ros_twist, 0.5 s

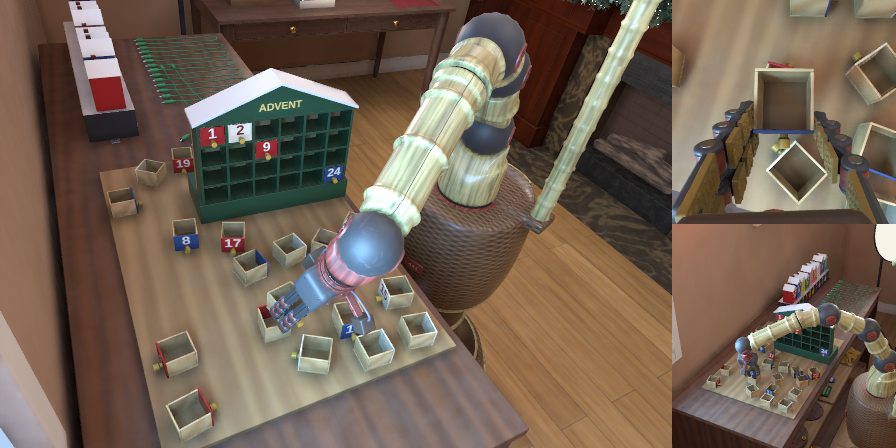R 717 70 122, -2 -45 -89, -100 5 -1, 50. Camera 1095 444 778, -58 -48 -65, -70 70 11

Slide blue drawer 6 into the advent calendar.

twist: {linear: {x: -0.246, y: -0.091, z: 0.098}, angular: {x: -0.09, y: 0.00, z: -0.03}}
gripper: {position: 0.045}
